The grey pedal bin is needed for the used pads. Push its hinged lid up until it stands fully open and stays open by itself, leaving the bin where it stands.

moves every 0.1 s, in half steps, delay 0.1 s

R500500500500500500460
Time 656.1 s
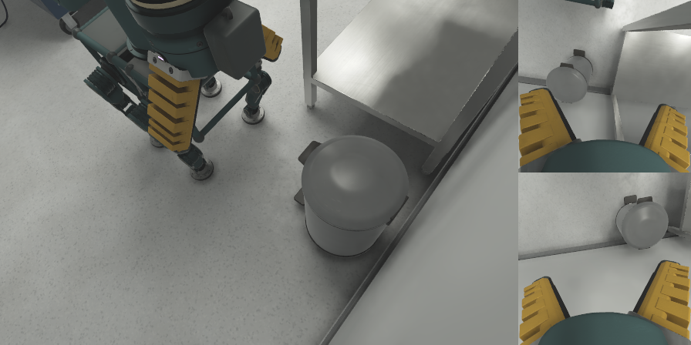C563 R481558299500600500566500575087e422459334 L512560406500600500565500576087e485438438

R501510510500500497460
R504526524501500496460
R507546544501498493500
R510564558500498489500
R510578572500498486500
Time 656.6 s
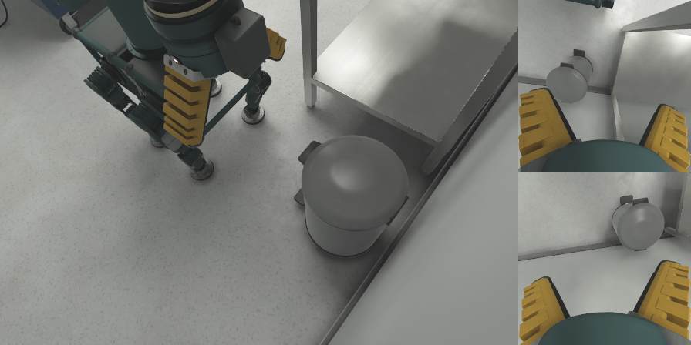C563 R482564305504600501565497576086e423460334 L512560406500600500565500576087e485438438

R511582575500498486460
R512586576501498487460
R513588575503498486460
R510586572501498484460
R509588571501498484463
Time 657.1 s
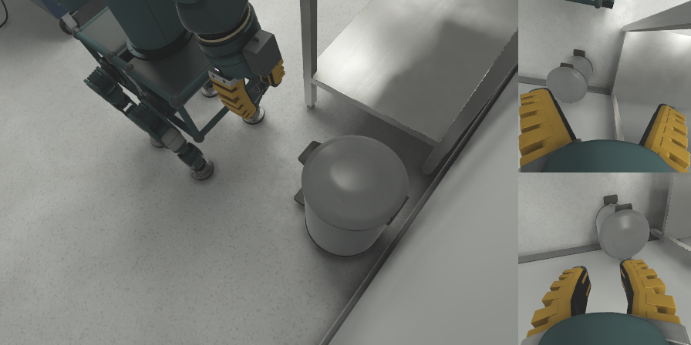C563 R485586324516599502563489577026e432466336 L512560406500600500565500576087e485438438

R509592571500498486500
R512592568500498486500
R510592564500498486500
R510596564501498484500
R509600559501498484500
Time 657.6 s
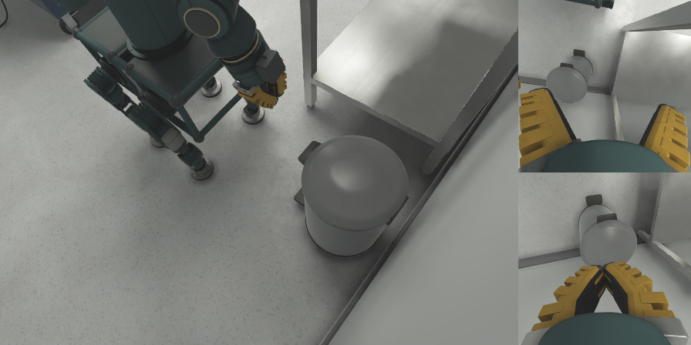C563 R487610341528596502559481578000e448480341 L512560406500600500565500576087e485438438

R509600554501500484500
R507604552501498484500
R507602547500498486500
R505604538501498487500e523606517
R503602528501498487500e514610517
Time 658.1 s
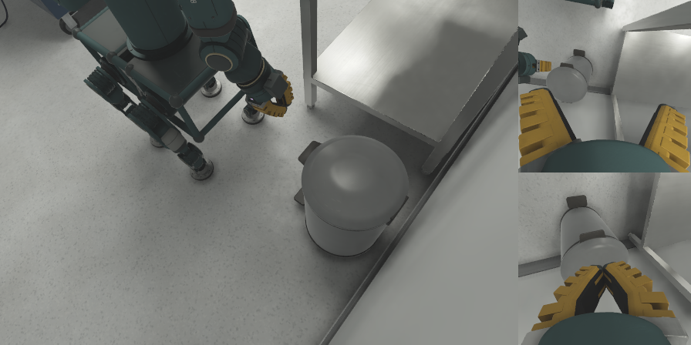C563 R490636355540592504555472579000e460504347 L512560406500600500565500576087e485438438

R502584516500500489500e501592504 Le500500500
R500562508500500492500e496568501
R499540504500500494500e493544496
Re496518496
hold
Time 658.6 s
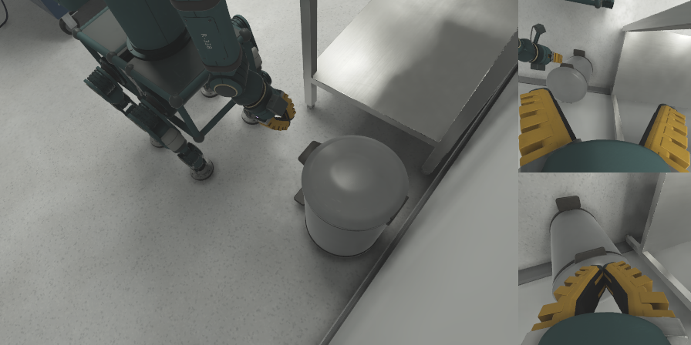C563 R490653358547588505553468579000e461525348 L512560406500600500565500576087e485438438

hold
hold
hold
R503518500
R503540500499500499500
R503566500496500496500
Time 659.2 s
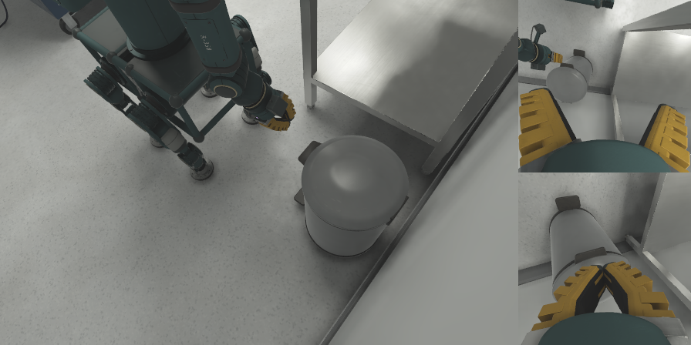C563 R490654358547588504553468579000e460527348 L512560406500600500565500576087e485438438

R504578496494500494500
R507584496494500492500e483590523
R510582493494500492500
R510570493493500493500
R511558491493500493500
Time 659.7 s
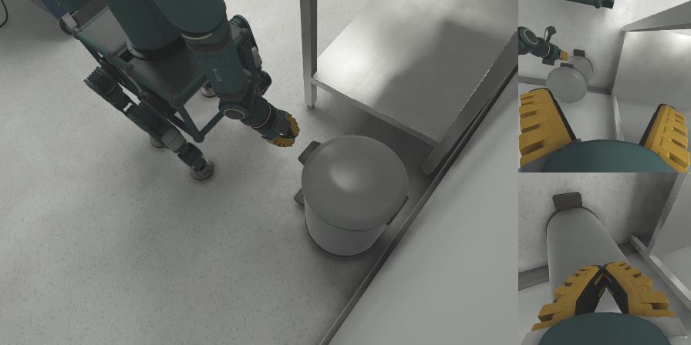C563 R492673357552586501551468580000e456547352 L512560406500600500565500576087e485438438

R511546491493500493500
R511536491494500494500
R511528491494500494500
R510526493496500493500e455544475
R514512489493500490500e436542448
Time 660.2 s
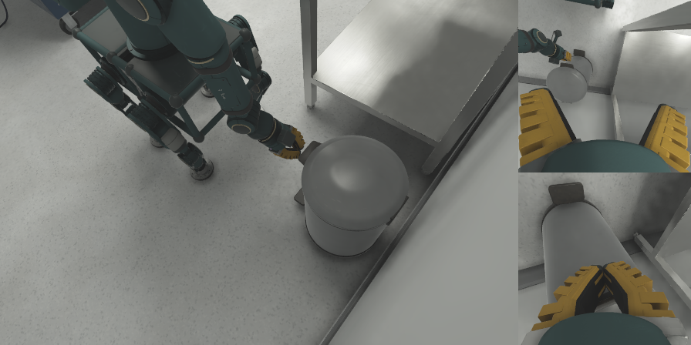C563 R495685355556583497549470582000e451561357 L512560406500600500565500576087e485438438

R515498481489500486500e427536440
R515480484487500487500e453512454
R507468493491500492500
R504450496496500493500
R507432493494500492500
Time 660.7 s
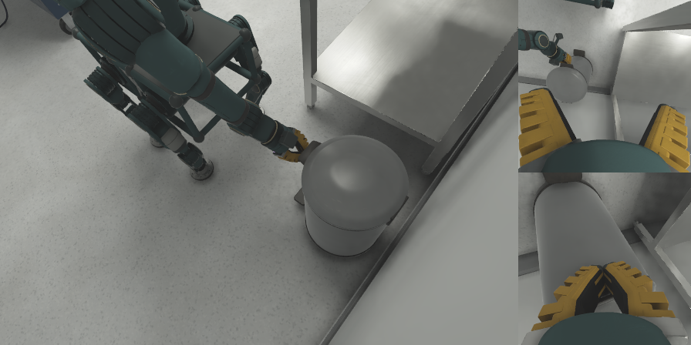C563 R498683352563577490547473584000e439566345 L512560406500600500565500576087e485438438

R514414489493500490500
R520402483493500490500
R528396477493500490500
R534396471490500490500
R539402466490500490500
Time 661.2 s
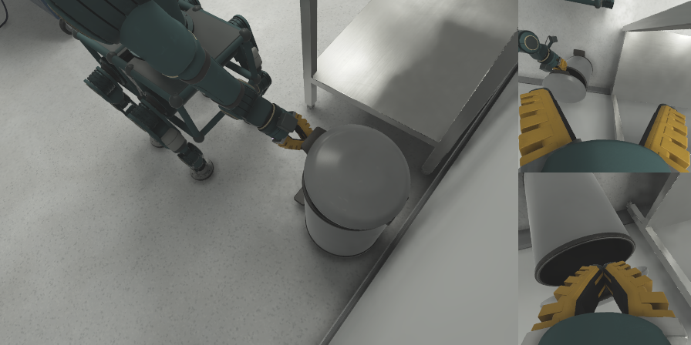C563 R501662349569571486545474586000e444548336 L512560406500600500565500576087e485438438

R546406461493500490500
R552412456493500490500
R556418451491500489500
R560424447491500489500
R563434444491500489500
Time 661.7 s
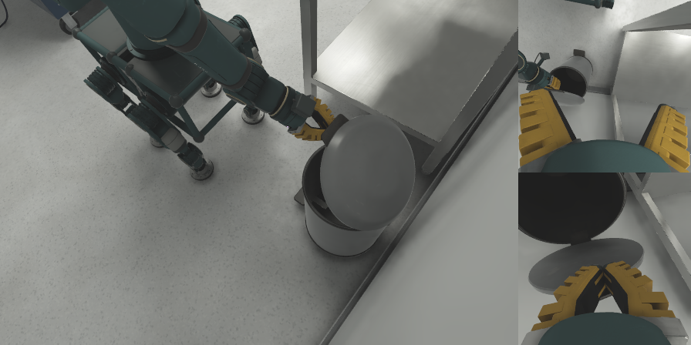C563 R513639339575564481543477587000e447530332 L512560406500600500565500576087e485438438

R572440439489500489500
R573450437490500490500
R576460434491500489500
R579468431491500489500
R572482439491500492500
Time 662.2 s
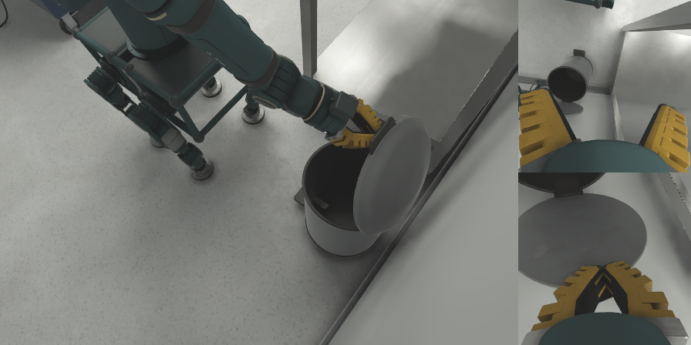C563 R531624324580554476540480589000e449524332 L512560406500600500565500576087e485438438

R563490444493500493500
R552498456496500493500
R542502463497500494500
R532502473497500497500
R522502480
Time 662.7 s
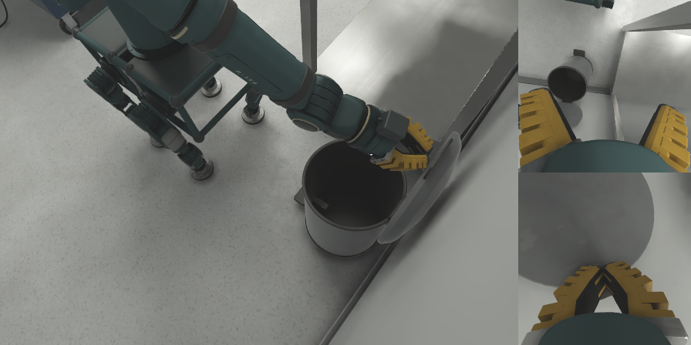C563 R546621310584548473539482590000e450535336 L512560406500600500565500576087e485438438

R514502489
R506502494
R501500499
hold
hold
R493498507
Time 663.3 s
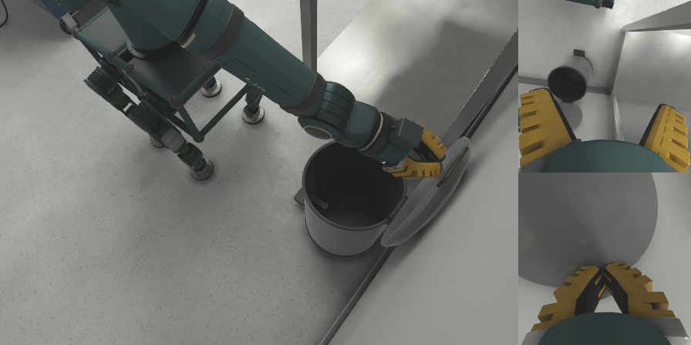C563 R549621308584547473539483590000e450540338 L512560406500600500565500576087e485438438

R480496517500500500540
R464490534500500500540
R447484546500500500540
R437472553500500500540
R434464556500500500540
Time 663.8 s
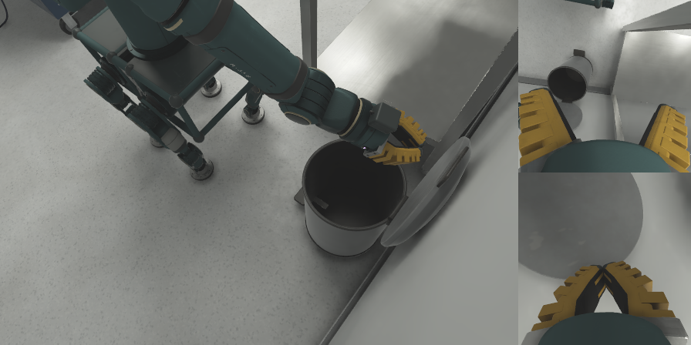C563 R541618315584547473539483590001e450530335 L512560406500600500565500576087e485438438

R435458557500500500540
R435454557500500500540
R442450553500500500537
R448450547
R461458537
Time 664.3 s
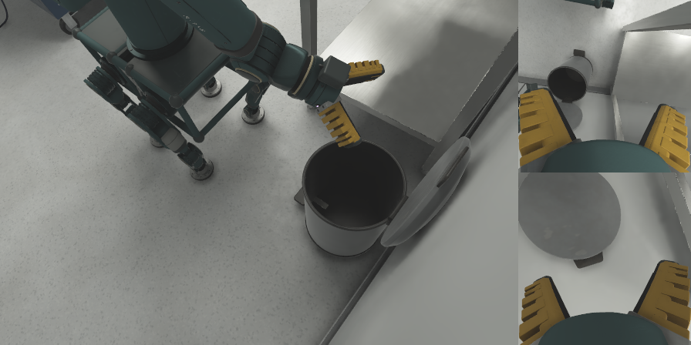C563 R525607329584547472539483590087e447510330 L512560406500600500565500576087e485438438

R471470527
R483480517
hold
hold
hold
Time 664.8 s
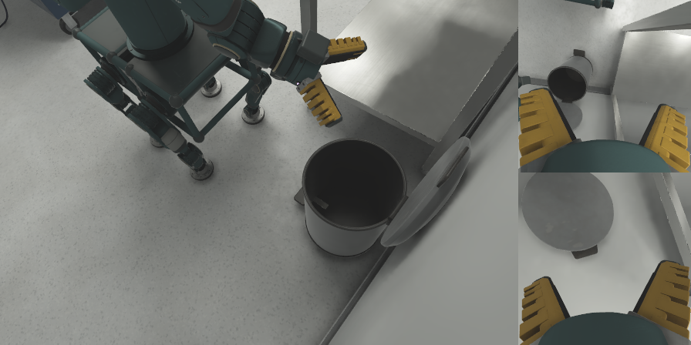C563 R519601333584547472539483590087e446502330 L512560406500600500565500576087e485438438

hold
hold
hold
hold
hold
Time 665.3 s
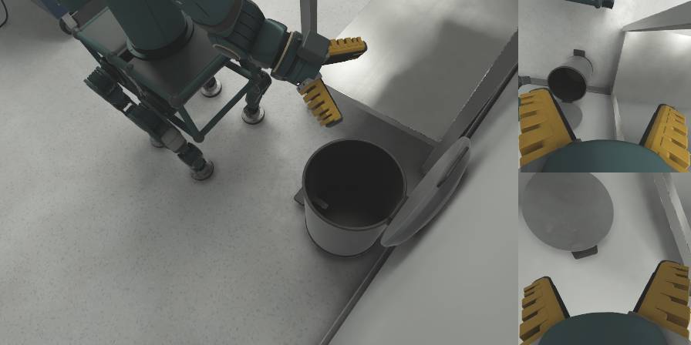C563 R519601333584547472539483590087e446502330 L512560406500600500565500576087e485438438

hold
hold
hold
hold
hold
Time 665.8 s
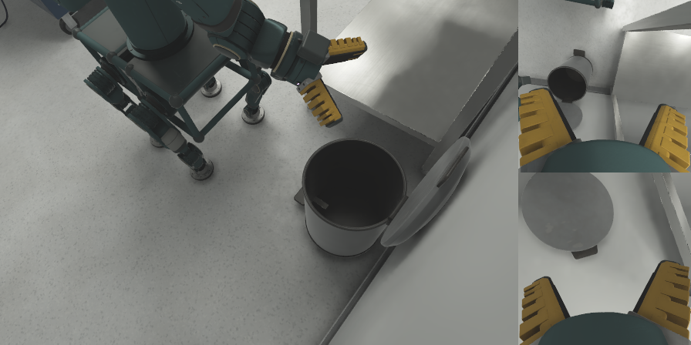C563 R519601333584547472539483590087e446502330 L512560406500600500565500576087e485438438

done
